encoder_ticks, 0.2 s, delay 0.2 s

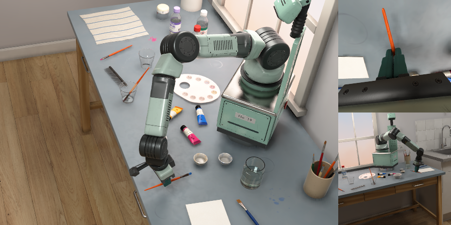R joints -46 72 41 82 -44 61 -137, 159 434 850, -14 -27 -95, 83 -56 4, 6. Camera -247 1519 2253, 26 -68 -68, -90 -42 7
1529,2868,2513,2985,1553,2747,493,6

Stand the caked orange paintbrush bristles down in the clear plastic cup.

1506,2661,2421,3193,1422,2697,647,0
